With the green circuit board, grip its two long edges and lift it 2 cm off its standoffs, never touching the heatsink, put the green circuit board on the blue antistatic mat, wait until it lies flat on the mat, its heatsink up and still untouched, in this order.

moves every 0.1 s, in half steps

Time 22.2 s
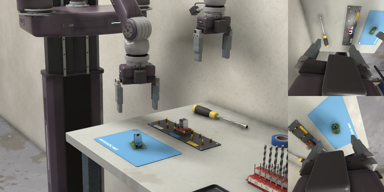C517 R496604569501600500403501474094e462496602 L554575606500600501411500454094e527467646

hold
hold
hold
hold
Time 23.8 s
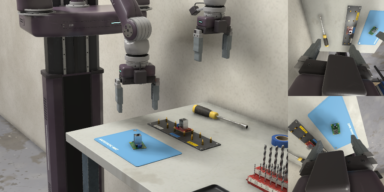C517 R496604569501600500403501474094e462496602 L554575606500600501411500454094e527467646

hold
hold
hold
hold
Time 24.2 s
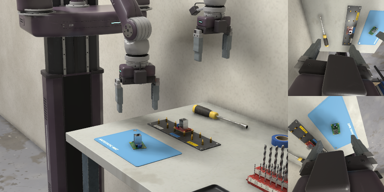C517 R496604569501600500403501474094e462496602 L554575606500600501411500454094e527467646

done
